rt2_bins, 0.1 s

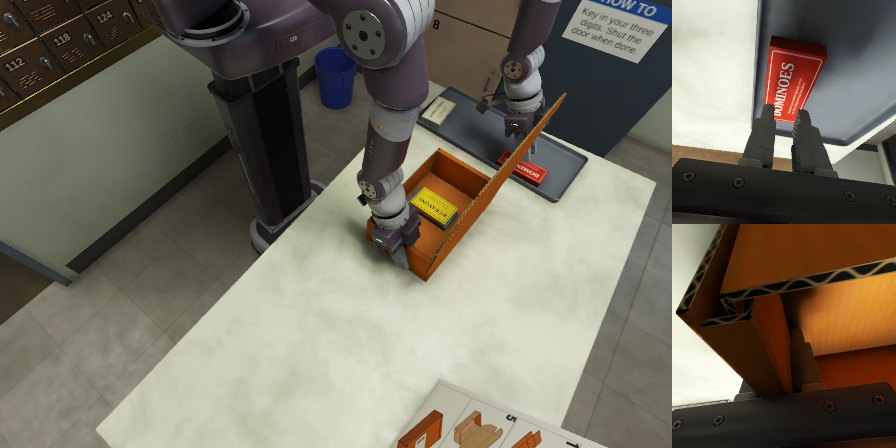R 472 -123 824, 42 1 -91, -3 100 0, 17. L 520 278 865, 47 3 -88, -6 100 0, 21. Base. Camera 591 -453 1519, -36 36 -86, 73 69 -1

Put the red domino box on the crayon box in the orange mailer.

0 128 128 128 128 128 128 228 130 128 119 127 127 126 198 128 128 128
